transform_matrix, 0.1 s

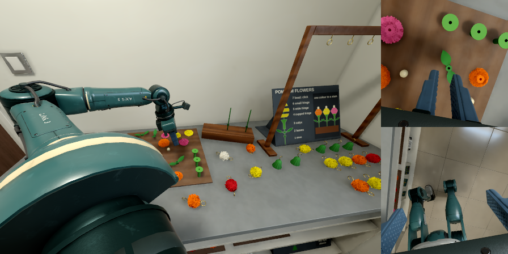R 388 -151 374, 0 0 -100, 0 -100 0, 110. L 305 500 124, 20 -9 -98, -41 -91 0, 18. Base. Head 55 32. Camera 81 73 496, 49 69 -54, 82 -58 0
right matrix: 1.000 0.000 0.000 0.388 0.000 -1.000 -0.001 -0.151 0.000 0.001 -1.000 0.374; gripper: 0.110
left matrix: 0.890 -0.410 0.200 0.305 -0.401 -0.912 -0.087 0.500 0.218 -0.003 -0.976 0.124; gripper: 0.018
base: 0.000 0.000 0.000
head: 0.955 0.565

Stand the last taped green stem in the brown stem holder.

left matrix: 0.905 -0.425 0.030 0.250 -0.425 -0.905 -0.013 0.496 0.033 -0.001 -0.999 0.116
